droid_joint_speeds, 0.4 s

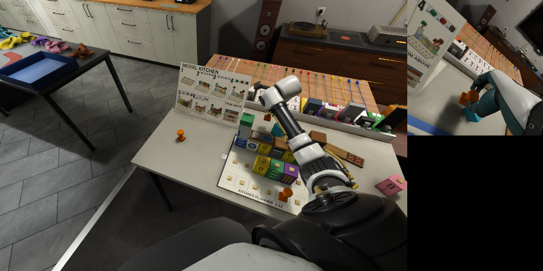R joints 18 44 85 18 -76 42, 482 -574 152, 0 0 -100, 70 -72 1, 27, tips 15 26 124, 24 68 125, 6 69 125, -10 42 56, -22 42 51. Torso joints 443. Base. Head -24 50. Camera 61 -36 695, 58 -26 -77, -41 -91 0

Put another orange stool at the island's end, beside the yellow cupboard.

[-0.50, 0.27, 0.97, 0.14, -0.46, 0.61, 0.87, 0.000, 0.000, 0.000, -0.003, -0.002, -0.002, 0.000, 0.000, 0.000, 0.000, 0.000, 0.000, 0.000, 0.000, 0.000, 0.000, 0.000, 0.000, 0.000, 0.00, 0.00]
